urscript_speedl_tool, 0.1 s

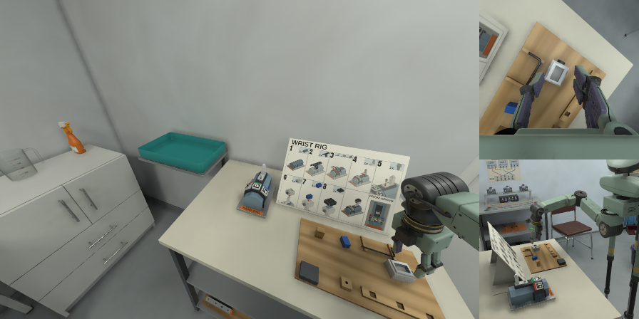R 472 467 229, 29 95 -8, 18 -13 -97, 53. Base. Camera 1360, 0 53 85, 100 0 0

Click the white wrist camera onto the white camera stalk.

speedl(in_tool([-0.004, -0.001, 0.010, -0.01, 0.10, 1.03]), a=5)
rq_move(142)
set_base([0.000, 0.000, 0.00])
